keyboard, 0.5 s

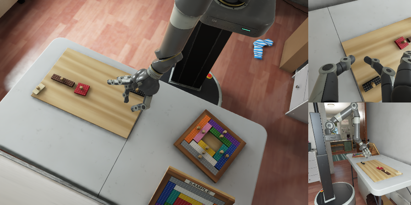R -4 906 419, -46 82 -34, -65 -5 76, 25, tips 0 -25 176, 30 122 159, 0 23 178, -30 125 157. Camera 1015, 9 90 42, 99 -10 0

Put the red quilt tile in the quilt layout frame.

> a109 w51 e9 j1 x1
